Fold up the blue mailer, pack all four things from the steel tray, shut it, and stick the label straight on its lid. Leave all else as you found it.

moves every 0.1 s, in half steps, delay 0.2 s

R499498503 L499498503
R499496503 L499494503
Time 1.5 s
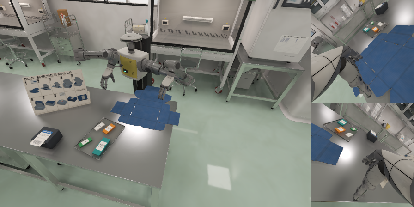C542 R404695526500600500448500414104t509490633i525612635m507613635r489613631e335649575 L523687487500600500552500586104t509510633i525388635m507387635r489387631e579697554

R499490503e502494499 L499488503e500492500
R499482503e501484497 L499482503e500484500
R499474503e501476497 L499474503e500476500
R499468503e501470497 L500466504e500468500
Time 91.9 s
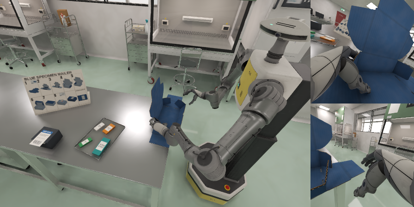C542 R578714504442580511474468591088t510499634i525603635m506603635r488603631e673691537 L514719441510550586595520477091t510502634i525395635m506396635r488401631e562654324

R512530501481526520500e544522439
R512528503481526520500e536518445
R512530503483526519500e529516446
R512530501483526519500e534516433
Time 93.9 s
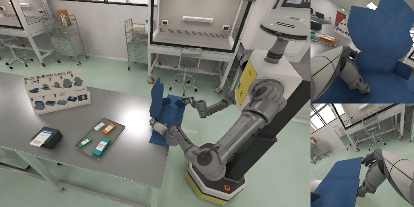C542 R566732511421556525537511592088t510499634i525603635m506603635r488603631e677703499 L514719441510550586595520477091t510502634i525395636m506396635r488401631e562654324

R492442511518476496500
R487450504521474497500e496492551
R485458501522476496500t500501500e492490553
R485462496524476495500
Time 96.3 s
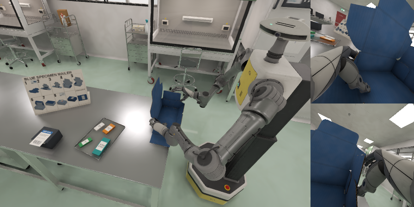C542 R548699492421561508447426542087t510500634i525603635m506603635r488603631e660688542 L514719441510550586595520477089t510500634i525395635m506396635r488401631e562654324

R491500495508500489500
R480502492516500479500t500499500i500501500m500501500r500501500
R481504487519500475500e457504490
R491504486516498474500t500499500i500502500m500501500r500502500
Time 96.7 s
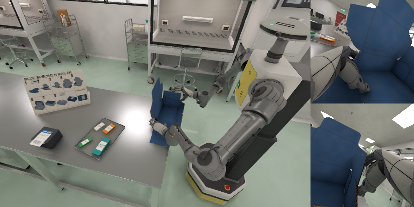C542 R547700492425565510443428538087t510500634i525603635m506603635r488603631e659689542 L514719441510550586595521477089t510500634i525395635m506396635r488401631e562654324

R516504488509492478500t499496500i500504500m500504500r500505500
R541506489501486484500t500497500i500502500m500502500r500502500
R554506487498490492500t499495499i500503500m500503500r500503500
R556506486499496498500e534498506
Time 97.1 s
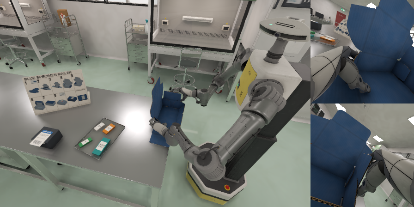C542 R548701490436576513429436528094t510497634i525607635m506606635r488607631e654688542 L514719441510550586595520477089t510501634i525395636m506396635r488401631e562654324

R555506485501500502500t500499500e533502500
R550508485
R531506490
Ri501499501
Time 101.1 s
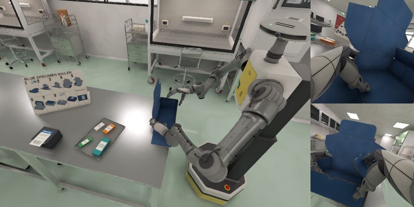C542 R544702481449578463414453519104t509492634i526617633m506611635r488610632e654676557 L514718441508549587594524478087t510499635i524395635m506396635r488401631e564656323

R488512494491474473500i498499501e430420545
R488512494496478469500
R490514494501484464500
R491518495503490465500i500499500
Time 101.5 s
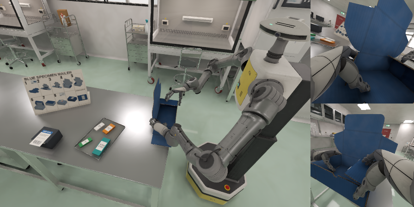C542 R543704479472581449405470504103t509492634i525612635m506610635r489613631e643662566 L514718441508549587594524478087t510499635i524395635m506396635r488401631e564656323

R495512498502494477500i500498501r498495501
Rr498495501
Rr498495501
R504500503501500497500i500499500r498495502
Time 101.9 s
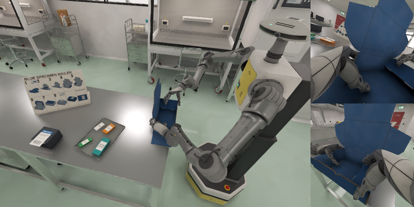C542 R542707478491585448401488497102t509492634i525611635m506609635r490613630e628648570 L514718441508549587595524478087t510499635i525395635m506396635r488401631e564656323

Rr498495502
hold
Rr498496501
R503500501502500499500
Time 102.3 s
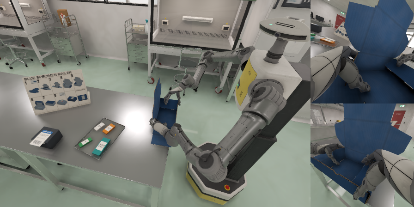C542 R542707479492585449401489497101t509492634i525609636m506609635r489610632e628646570 L514718441508549587594524478087t510499635i525395635m506396635r488401631e564656323

R508500503514494502500t500501500
R515502504526486503500
R515502508526480503500
R512502512521472503500
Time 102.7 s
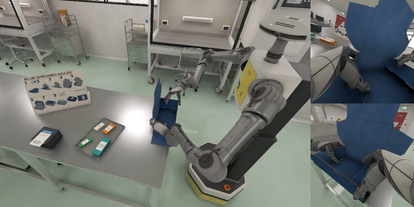C542 R543707479493589455401488493100t509493634i525609635m506609635r489610632e626645570 L514718441508549587594524478087t510499635i525395635m506396635r488401631e564656323

R509500514519470502500t500499500e465436506
R509500514518470500500
R506502513519468502500r499495500
R503504512517466503500
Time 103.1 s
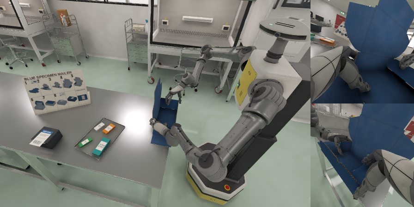C542 R545708482498595469405488471101t509492634i525610635m506609635r488611631e620634572 L514718441508549587594524477087t510499635i525395635m506396635r488401631e564656323

R501504511515468504500
R499504512514468506500
R497504512514468506500r500497501
R494504512512468507500
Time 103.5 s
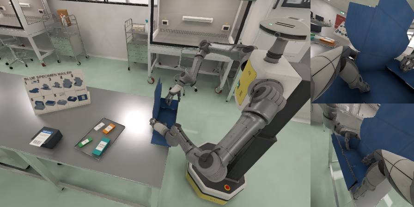C542 R546709485500598481416490447101t509492634i525610635m506609635r488609631e614623571 L514718441508549587594524477087t510499635i525395635m506396635r488401631e564656323

R490504511510466511500r500499501
R486504513508466512500
R486504513504466509500r500501501
R486502513503466505500
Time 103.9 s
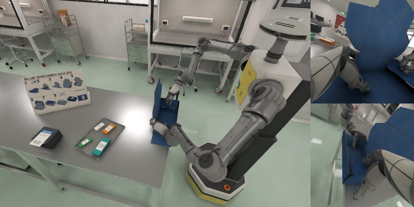C542 R544710488495599489433489426101t509492634i525610635m506609635r488608632e609616570 L514718441508549587594524478087t510499635i525395635m506396635r488401631e564656323

R489500514499466503500r500501500
R490500511498466501500
R495500507500480500500
hold
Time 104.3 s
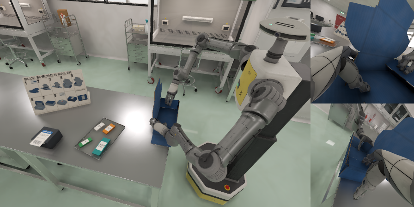C542 R541710491493599488455487412102t509492634i525610635m506610635r488609632e604610566 L514718441508549587594524478087t510499635i525395635m506396635r488401631e564656323

Rr500501499
hold
R502502499500498500500t500502500i500498500r500499500
R497502499502494499500t500504500i500497500m500499500r500496500
R492504497504492498500t500507501i500496501m500497500r500494500
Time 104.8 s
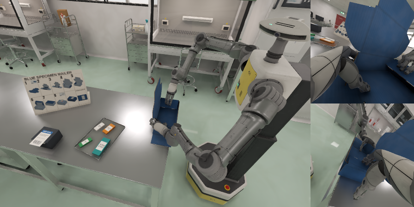C542 R540710492494599488461487409102t509492634i525610635m506611635r488610631e601608565 L514718441508549587594524478087t510499635i525395635m506396635r488401631e564656323

R491504495504492498500t500506501
R489506496504492498500t500506501i500495501m500496501r500496500
R490506498504490498500t499504500
R490504498504490498500t499502500m500498500
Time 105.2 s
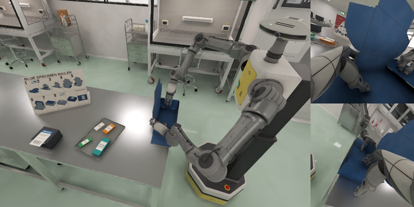C542 R539711491495599489465488407093t510499635i525607636m506608635r488605631e598607562 L514718441508549587594524478087t510499635i525395635m506396635r488401631e564656323

R490504498504492498500t499502500i499498500m500498500r500498500
R491504495504492498500t499502500i499497500
R492506497504492498500t499502500
R492506497504492498500t499502500m500498500r500499500
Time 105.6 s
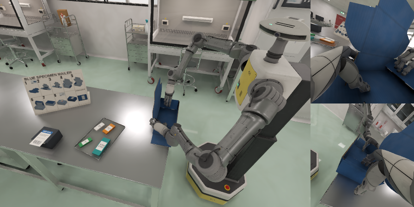C542 R536712490497600491472490404086t511502635i525604636m506605635r488602631e593605557 L514718441508549587594524478087t510499635i525395635m506396635r488401631e564656323

R492506497502494499500t499501500i500498500r500498500
R493506499t499501500i500498500
R495506498t499501500i500497500m500499500
R496506500t499501500m500499500
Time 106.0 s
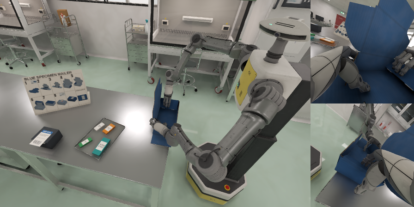C542 R534713490499600492478492403082t511504635i525602636m506603636r488600631e589605553 L514718441508549587594524478087t510499635i525395635m506396635r488401631e564656323

R496506500t499502500m500499500r500499500
R496508500t499502499m500499500
R496518502t499502499i499498500m500499500r500499500
R497528504t499501500i499497500m500498500r500498500
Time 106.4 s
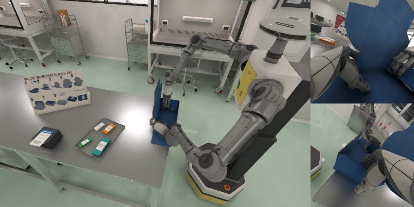C542 R533715489499600492478492403080t511505635i525600636m506602636r488599631e588606552 L514718441508549587594524478087t510499635i525395635m506396635r488401631e564656323

R499520503t499502500i500496500m500497500r500497500
R501508502t499503500i500496500m500497500r500497500
R501500502t499503499
Rt499502499i500496500m500498499r500497500
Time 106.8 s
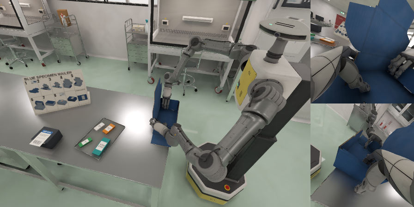C542 R532719490499600492478492403076t511507635i525599636m506600636r488597631e587610551 L514718441508549587594524478087t510499635i525395635m506396635r488401631e564656323

Rt499503500i500495500m500497500r500496500
Rt500504500i500494500m500495500r500495500
Rt500504500i500494500r500499500
Rt500504499i500494500m500496500r500499500
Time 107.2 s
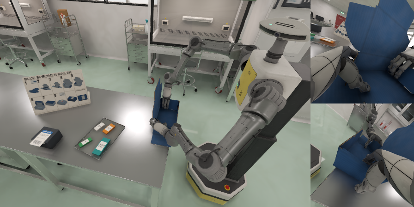C542 R532719490499600492478492403070t512511634i525596635m506597635r489594631e587610551 L514718441508549587594524478087t510499635i525395635m506396635r488401631e564656323

Rt500504500i500494500m500496500r500499500
Rt500504500i499493500m500495500
Rt500504500i499493500m500495500r500499500
Rt500504500i500493500m500495500r500499500
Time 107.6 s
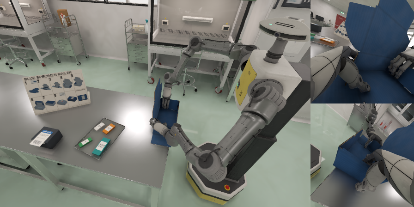C542 R532719490499600493478492403060t513516634i525592635m506593635r489592631e587610551 L514718441508549587594524478087t510499635i525395635m506396635r488401631e564656323

Rt500504499i500494499m500495499r500499500
Rt500504499i500494499m500495499
Rt500504499i500494499m500496499r500499500
Rt500503500i500494500m500496500
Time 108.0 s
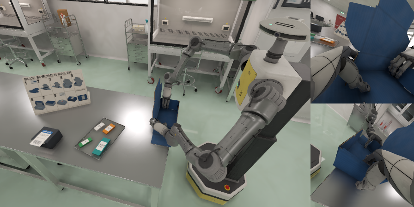C542 R532719490499600493478492403050t514521634i525586635m506587635r489591631e587610551 L514718441508549587594524478087t510499635i525395635m506396635r488401631e564656323

Rt499502500r500499500
Rt499502500i500495500m500497500r500499500
Rt500504500i499494500m500496500r500499500
Rt500505499i499494499r500499500
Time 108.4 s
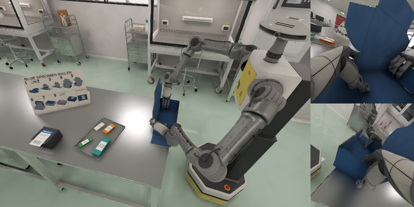C542 R532719490499600493478492403042t514525633i525582635m506583635r489590631e587610551 L514718441508549587594524478087t510499635i525395635m506396635r488401631e564656323

Rt500506499i499493499m500496500r500498500
Rt500507499i500492499m500495499
Rt500506499i500492499r500498500
Rt500507499i500492499m500495499r500498500
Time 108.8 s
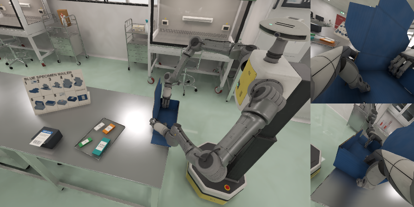C542 R532719490499600493478492403034t515529633i524579635m506580635r489589631e587610551 L514718441508549587594524478087t510499635i525395635m506396635r488401631e564656323

Rt500508498i499492499m500496500r500498500
Rt500509498i499492499m500496500r500498500
Rt500511497i499492498m500496499r500498500
Rt500512497i500492498m500496499r500497500
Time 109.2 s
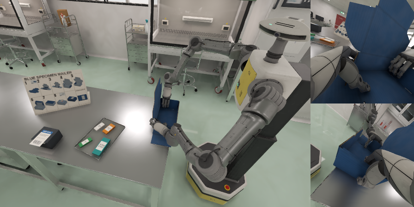C542 R532719490499600493478493403023t516534632i524573635m506574634r489586631e587610551 L514718441508549587594524478087t510499635i525395635m506396635r488401631e564656323

Rt500514496i500491498m500495499
Rt500515495i499490497r500497500
Rt501516495i499489497m500495499r500497500
Rt501518494i499489497m500495499r500497500
Rt501519494i499488497m500495499r500497500
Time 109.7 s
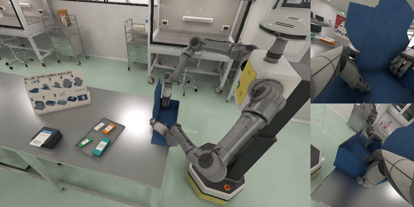C542 R532719490499600493478492403020t516535633i525571635m506572634r489582631e587610551 L514718441508549587594524478087t510499635i525395635m506396635r488401631e564656323

Rt501520493i499488497m500494498r500497500
Rt501522492i499487496m500493498r500497499
R502502499t501523492i498486496r500496499
R502506499t502524491m500493498
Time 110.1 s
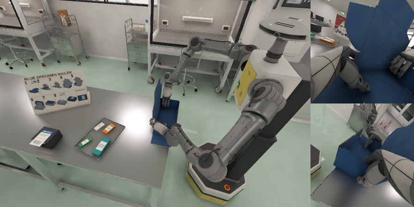C542 R532719490499600493478492403018t516536633i525570635m506571635r489578631e588610551 L514718441508549587594524478087t510499635i525395635m506396635r488401631e564656323

R501508497t502525490i498486496
Rt502526489r500498500
Rt502526489i499486495r500498500
Rt502527488m500494498r500498500
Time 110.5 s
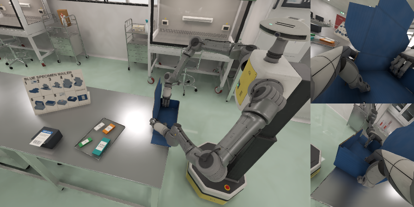C542 R532719490499600492478492403015t516537633i524568635m507568634r489575630e588611551 L514718441508549587594524478087t510499635i525395635m506396635r488401631e564656323

Rt502528488i498485495r500498500
Rt502528488r500498500
Rt502528487i498486495m499495498r500498500 L501496497
Rt502529486r500497500 L497480495
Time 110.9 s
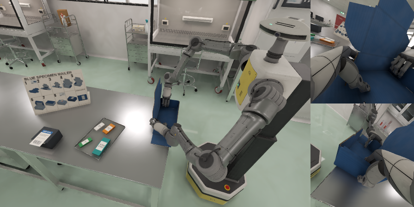C542 R532720491499600493478492403011t517538632i525565634m507567633r489572630e588611551 L514718441508549587594524477087t510499635i525395635m506396635r488401631e564656323

Rt501527487i498485494m499492498r500497500 L487466477501498502500
Rt501525488i498483493r500497500 L472464442499494498500
Rt501526488i498482493m500491497r500497500 L465468417498492496500t500489501i500507501m500503500r500498500
Rt501527487i498480493m500489496r500497499 L465472408499494498500t501472500i499516501m500509500
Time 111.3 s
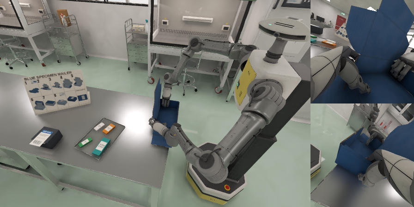C542 R531720490499600492478492403004t518545630i524564634m506565634r489568630e587611551 L512714437507549587595524479090t510502634i525396636m506396635r488401631e563653321

Rt501528486i497479492r500496499 L466476407t501467499i499518501m500510500r500501500
Rt501530484i497478491m500487495 L467478409t502459491i499524497m500515498r500505500
Rt501532483i497477490 L480482430498504505500t500479494i499514498m500510499r500506500
Rt501533482m499487494 L495490462497510517500t497516501i501498499m500509500r500514500e580588499
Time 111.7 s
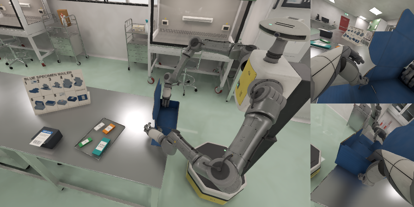C542 R531720490499600492478492403003t518545631i524564635m506565634r489566630e587611551 L504708417505550586596523482047t515473635i524414637m506405635r488401631e571647309

Rt502534481m499487494 L505498487495514527500e576602523
Rt502535480r500496499 L510498497492516530500t497519503e561592535
Rt502535480 L511498499492518530500t499503500i500501500m500503500r500505500e544572536
Rt502535480 L513500500494518529500i500503500
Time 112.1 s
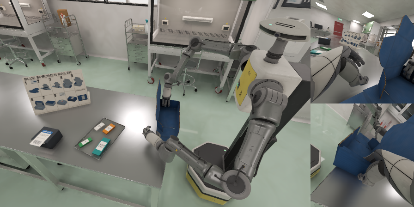C542 R532720490499600492478492403003t518544632i532561634m507564634r489567630e587611551 L502707409505554584590535473046t514479634i525417635m506416635r488415631e587662307

Rt502535480 L512498501494518529500t501497500
Rt502535480i489479490 L512498501492518530500t500501500r500504500
Rt502535480 L511498499492518530500t501489498i500505499m500502500r500505500
Rt502535480i489478489 L513498498494518529500t500499500i500501500m500500501r500501500
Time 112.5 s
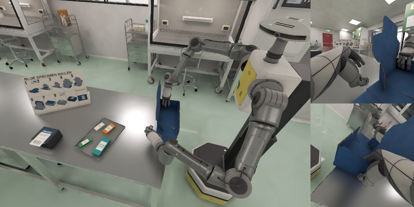C542 R531720490499600492478492403003t518544632i532561634m507564634r489567630e587611551 L504707408503560580575552459043t514478634i525420635m506419635r488419631e595674314

Rt502536480 L513498500494520529500t500498501i500503501m500503501r500502500
Rt502535480 L512498501492520529500t500499501i500503501m500505500r500505500
Rt502535480i496477489m499486493 L509498500492518529500i500505500m500508500r500505500
Rt502535480 L511498499492518529500t501495500i500506500r500505500
